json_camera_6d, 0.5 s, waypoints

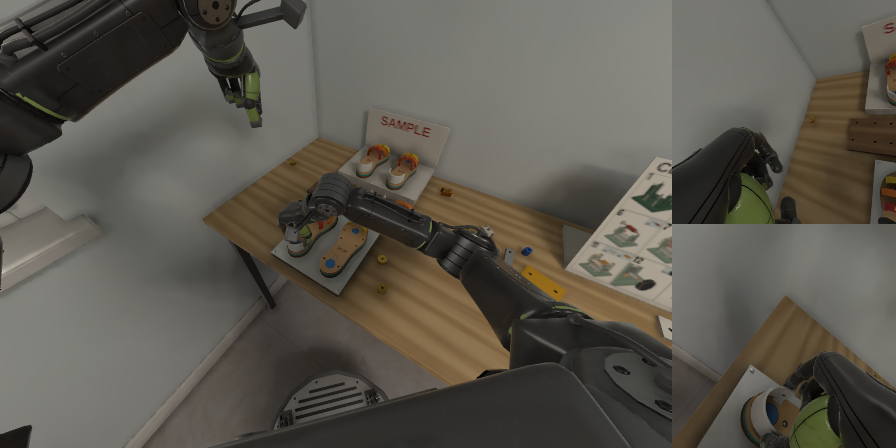R -103 39 596, -1 65 76, -84 -42 35, 29, tips 16 17 124, 16 76 125, 6 45 62, -10 43 56, -22 41 51. L -154 -205 448, 0 66 75, 19 74 -65, 16, tips 17 -25 106, 17 -69 107, 6 -44 74, -10 -40 66, -21 -39 59. Base. Head -11 49. Camera 534, 0 -66 -75
{"right": {"position": [-0.103, 0.039, 0.596], "rotation": [-0.547, 0.632, -0.549, -0.837, -0.419, 0.352], "gripper": 0.029, "thumb": [0.016, 0.017, 0.124], "index": [0.016, 0.076, 0.125], "middle": [0.006, 0.045, 0.062], "ring": [-0.010, 0.043, 0.056], "little": [-0.022, 0.041, 0.051]}, "left": {"position": [-0.154, -0.205, 0.448], "rotation": [0.981, -0.143, 0.131, 0.194, 0.738, -0.646], "gripper": 0.016, "thumb": [0.017, -0.025, 0.106], "index": [0.017, -0.069, 0.107], "middle": [0.006, -0.044, 0.074], "ring": [-0.010, -0.040, 0.066], "little": [-0.021, -0.039, 0.059]}, "base": [0.000, 0.000, 0.000], "head": [-0.198, 0.851]}

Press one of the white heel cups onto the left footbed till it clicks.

{"right": {"position": [-0.103, 0.051, 0.609], "rotation": [-0.540, 0.636, -0.551, -0.841, -0.413, 0.349], "gripper": 0.015, "thumb": [0.020, 0.059, 0.109], "index": [0.021, 0.035, 0.109], "middle": [0.006, 0.045, 0.062], "ring": [-0.010, 0.043, 0.056], "little": [-0.022, 0.041, 0.050]}, "left": {"position": [-0.154, -0.205, 0.448], "rotation": [0.981, -0.143, 0.131, 0.194, 0.738, -0.646], "gripper": 0.016, "thumb": [0.016, -0.025, 0.106], "index": [0.017, -0.069, 0.107], "middle": [0.006, -0.043, 0.075], "ring": [-0.010, -0.040, 0.066], "little": [-0.021, -0.039, 0.060]}, "base": [-0.001, 0.000, 0.000], "head": [-0.198, 0.851]}
